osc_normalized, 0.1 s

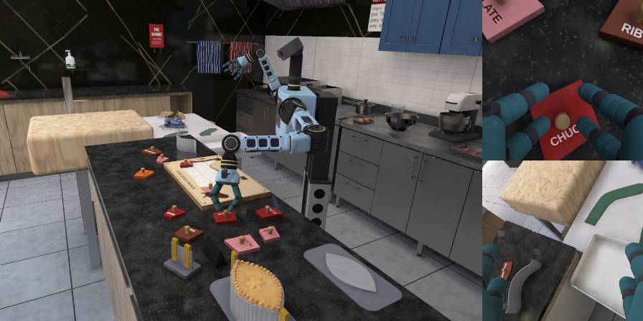R 397 -466 406, 80 -8 -60, -41 -80 -44, 112, tips 19 -66 131, 19 66 131, -19 66 131, -19 -66 131. L 334 645 55, 5 42 -91, 99 -13 0, 25, tips 19 21 131, 19 -20 131, -19 -20 131, -19 22 131. Base. Camera 258 1689 612, 2 -94 -34, -100 -4 3

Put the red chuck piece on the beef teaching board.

[0.000, 0.000, 0.000, 0.000, 0.000, 0.000, -1.00, 0.000, 0.000, 0.000, 0.000, 0.000, 0.000, 0.000, 0.000, 0.000, 0.000, 0.000, 0.000, 0.000, 0.002, -0.016, 0.000, 0.000, 0.000, 0.67, 0.000, 0.000, 0.000, 0.000, 0.000, 0.000, 0.000, 0.000, 0.000, 0.000, 0.000, 0.000, 0.000, 0.000, 0.000]
